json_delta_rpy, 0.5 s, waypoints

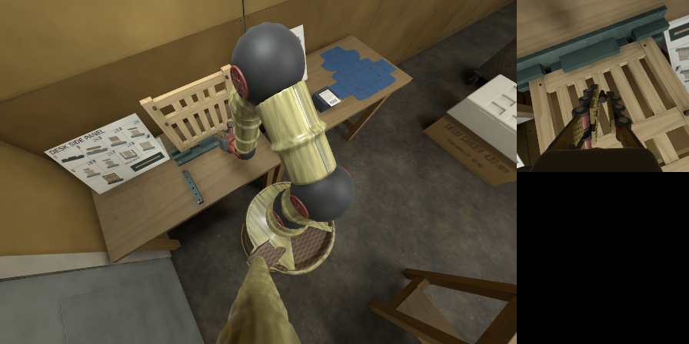R 544 -11 220, 82 5 -56, 17 93 32, 11. Base. Camera 20 154 956, 30 -25 -92, -63 -77 0

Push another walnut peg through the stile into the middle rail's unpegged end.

{"arm": {"position": {"x": 32.2, "y": -163.6, "z": 73.6}, "rotation": {"roll": 10.9, "pitch": -32.0, "yaw": -15.1}, "grip": 0.00}, "base": {"forward": 0.0, "left": 0.1, "turn_left": 0.0}}
